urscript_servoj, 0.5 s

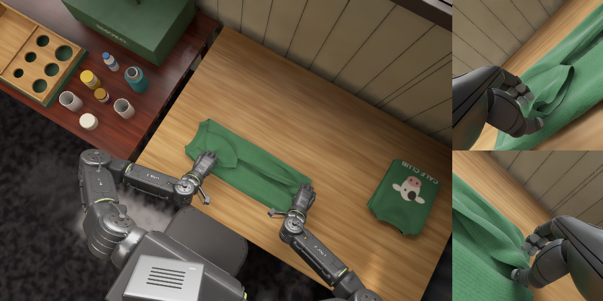R joints 60 58 -105 122 -7 -64 101, 465 -199 28, 28 0 -96, 96 0 28, 30, tips 13 18 105, 18 60 105, 3 61 105, -10 61 102, -24 63 92. L joints 25 50 -76 134 -17 -80 83, 389 132 37, 28 0 -96, -96 0 -28, 27, tips 12 -20 105, 18 -59 105, 3 -60 105, -11 -60 102, -23 -62 92. Torso joints 742. Base. Camera 268 2 1248, 16 9 -98, 51 -86 0
servoj([1.0450, 1.0136, -1.8258, 2.1283, -0.1147, -1.1161, 1.7557]) # right
rq_move(161) # right
set_thumb([0.013, 0.018, 0.105]) # right
set_index([0.018, 0.060, 0.105]) # right
set_middle([0.003, 0.061, 0.105]) # right
set_ring([-0.010, 0.061, 0.102]) # right
set_little([-0.024, 0.063, 0.092]) # right
servoj([0.4374, 0.8705, -1.3219, 2.3300, -0.3026, -1.3983, 1.4536]) # left
rq_move(169) # left
set_thumb([0.012, -0.020, 0.105]) # left
set_index([0.018, -0.059, 0.105]) # left
set_middle([0.003, -0.060, 0.105]) # left
set_ring([-0.011, -0.060, 0.102]) # left
set_little([-0.023, -0.062, 0.092]) # left
set_torso([0.742])
set_base([0.000, 0.000, 0.0000])

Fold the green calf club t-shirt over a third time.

servoj([1.0584, 1.0341, -1.8349, 2.1749, -0.0495, -1.1334, 1.7263]) # right
rq_move(130) # right
set_thumb([0.013, 0.012, 0.105]) # right
set_index([0.018, 0.066, 0.105]) # right
set_middle([0.003, 0.066, 0.105]) # right
set_ring([-0.010, 0.067, 0.102]) # right
set_little([-0.023, 0.068, 0.092]) # right
servoj([0.3238, 0.8562, -1.2006, 2.3698, -0.2650, -1.4141, 1.3617]) # left
rq_move(133) # left
set_thumb([0.012, -0.013, 0.105]) # left
set_index([0.018, -0.067, 0.105]) # left
set_middle([0.003, -0.066, 0.105]) # left
set_ring([-0.011, -0.067, 0.102]) # left
set_little([-0.023, -0.068, 0.092]) # left
set_base([0.000, 0.000, -0.0001])
